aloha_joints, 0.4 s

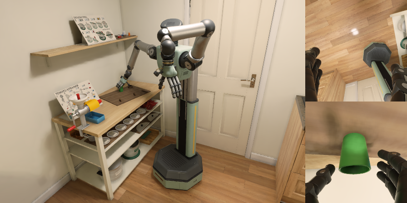R joints 22 103 -98 86 4 -17 58, 194 -846 79, 25 -56 -79, 90 43 -1, 79, tips 0 -50 145, 23 48 147, 0 47 147, -23 48 147. L joints -20 141 17 88 -78 48 -159, 497 458 489, 0 0 -100, 0 -100 0, 126, tips 0 76 145, 23 -74 147, 0 -74 147, -23 -74 147. Torso joints 846. Base. Camera 1126 1226 886, -51 -75 -42, -82 58 -5
[-0.355, 2.469, 0.298, 1.541, -1.363, 0.831, -2.773, 1.00, 0.000, 0.076, 0.145, 0.023, -0.074, 0.147, 0.000, -0.074, 0.147, -0.023, -0.074, 0.147, 0.390, 1.804, -1.704, 1.507, 0.061, -0.298, 1.015, 0.63, 0.000, -0.050, 0.145, 0.023, 0.048, 0.147, 0.000, 0.047, 0.147, -0.023, 0.048, 0.147, 0.846, 0.000, 0.000, 0.000]

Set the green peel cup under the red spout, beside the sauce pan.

[-0.354, 2.468, 0.298, 1.542, -1.363, 0.830, -2.773, 1.00, 0.000, 0.076, 0.145, 0.023, -0.074, 0.147, 0.000, -0.074, 0.147, -0.023, -0.074, 0.147, 0.384, 1.765, -1.717, 1.474, 0.078, -0.306, 1.023, 0.63, 0.000, -0.050, 0.145, 0.023, 0.049, 0.147, 0.000, 0.048, 0.147, -0.023, 0.048, 0.147, 0.846, 0.000, 0.000, 0.000]
